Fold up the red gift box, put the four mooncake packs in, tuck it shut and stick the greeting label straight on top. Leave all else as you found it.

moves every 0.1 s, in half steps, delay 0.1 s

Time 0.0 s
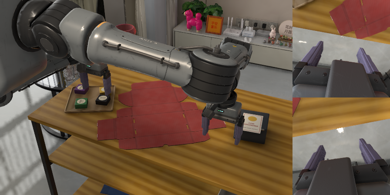C532 R550682472500600500587500450094e525588408 L444677543500600500587500450094e364653513

hold
B503500499
B511499495
B522497490
B534496485
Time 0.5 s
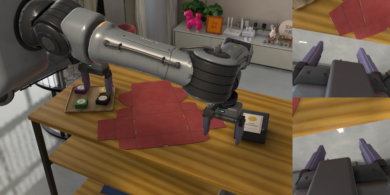C532 R551682473500600500586500449094e526588409 L446677545500600500586500449094e366653515

B543495481
B551494477
B557493474
B561492473
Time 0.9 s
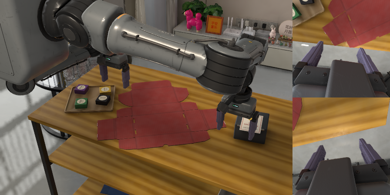C532 R564682479500600500583500444094e534588416 L464677558500600500583500444094e380653531

B563491472
B564491471
B562492472
B558493474
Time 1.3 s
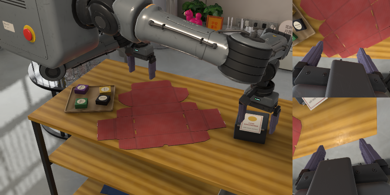C532 R583682486500600500577500437094e547588426 L491677573500600500577500437094e404653554

B552493476
B546494479
B537496483
B527497488
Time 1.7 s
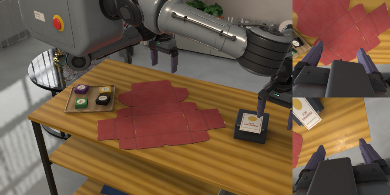C532 R599682490500600500573500431094e559588433 L513677584500600500573500431094e426653571

B516498493
hold
hold
hold
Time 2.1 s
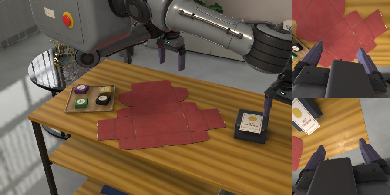C532 R603682491500600500571500430094e563588435 L518677586500600500571500430094e434653577

hold
hold
hold
hold
R500494500 L500494500
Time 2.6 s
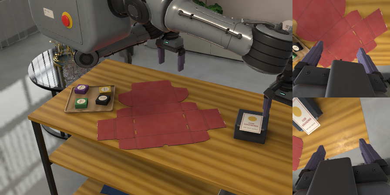C532 R602682491500600500571500430094e563588435 L518677586500600500571500430094e433653577

R500480500e500482500 L500480500e500482500
R500464500e500464500 L500464500e500464500
R502456500e500456500 L502454500e500456500
R500454502e500456500 L500454500e502458500
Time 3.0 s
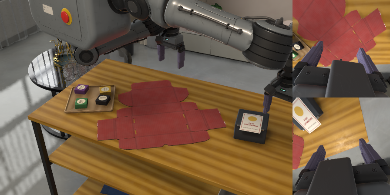C532 R602677491500600500571500430094e563584435 L518672586500600500571500430094e433649577

R500458500e500458500 L500458500e500460500
R500470500e500466502 L500470500e496462499
Le496478499
hold
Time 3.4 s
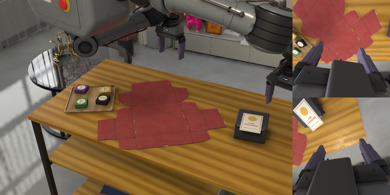C532 R602668491500600500571500430094e563575435 L518663586500600500571500430094e433640577

hold
hold
hold
hold
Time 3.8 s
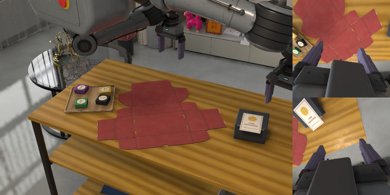C532 R602668491500600500571500430094e563574435 L518664586500600500571500430094e433640577

L500502502
L497506506504496501500
L493514509506492499500e485504506
L488520514508490497500e477506503
L485526518512488498500e473506508
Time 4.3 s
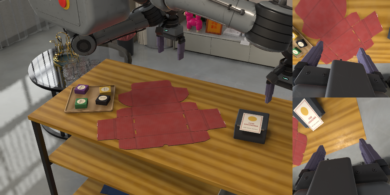C532 R602668491500600500571500430094e563574435 L517665587500600503574502432094e432640578

L483532522515484496500e466508515
L479536521515482494500e459508517
L473540518513482492500e453508518
L470546516514480490500e447506519
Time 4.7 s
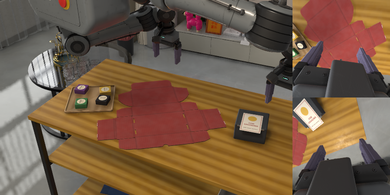C532 R602668491500600500571500430094e563574435 L513672592503599513581506442094e424642581

L466550513512480488500e443504520
L461550507508480487500e440500522
L453552502504480488500e438498522
L446554495500482488500e436496521
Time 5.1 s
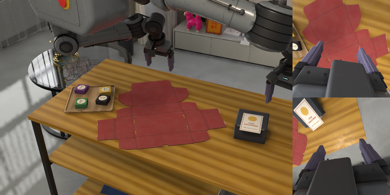C532 R602668491500600500571500430094e563574435 L505683594509597523589503455094e412642586

L439554485495482489500e436494521
L432554478493482491500e436490521
L425552473489482494500e438488522
L417548472486482498500e443486518
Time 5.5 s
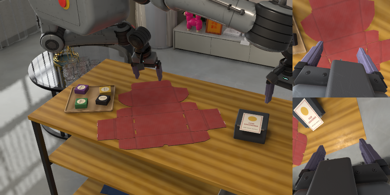C532 R602668491500600500571500430094e563574435 L492695592513597522595494468094e398641591

L415542470484484500500e447484517
L413538470483484504500e450484513
L413532470483484508500e454484510
L417528472485484508500e460482511
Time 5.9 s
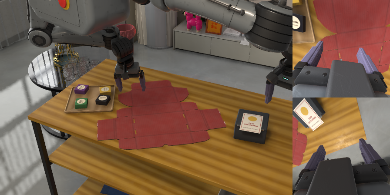C532 R602668491500600500571500430094e563574435 L473705585511599513598491481094e385637596

L424522477486486510500e466486509
L432516480488488511500e475488507
L446510484491490509500e479490505
L461508489493494507500e485494504
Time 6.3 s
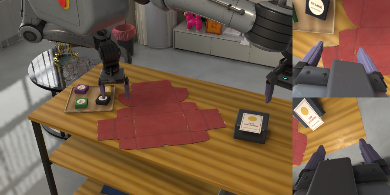C532 R602668491500600500571500430094e563574435 L456709580504600503600497492094e378633599

L475506494495496503500e492494503
L490502497498498502500e496498499
L498500500
hold
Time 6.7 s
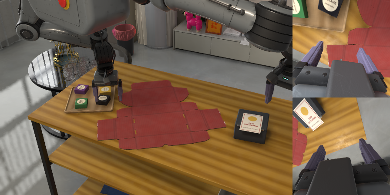C532 R602668491500600500571500430094e563574435 L450711578500600500600500496094e375632600

hold
hold
R498502502
R493510507502500502500
R485522518503498505500
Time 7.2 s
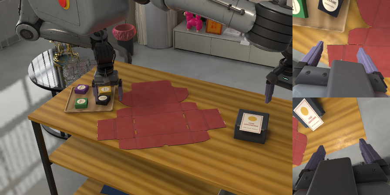C532 R602668491500600500571500430094e563575435 L450711578500600500600500496094e375632600

R473534533505498509500e502530514
R463546547507496511500e507532523
R455554560508494513500e508540531
R445560575510492516500e508550542
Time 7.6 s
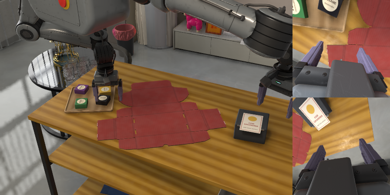C532 R596676498494600503573507432094e564580439 L450711578500600500600500496094e375632600

R433564588510488516500e509554552
R425564601510484516500e511552564
R418560612510482516500e512550576
R413552617510478514500e512546587
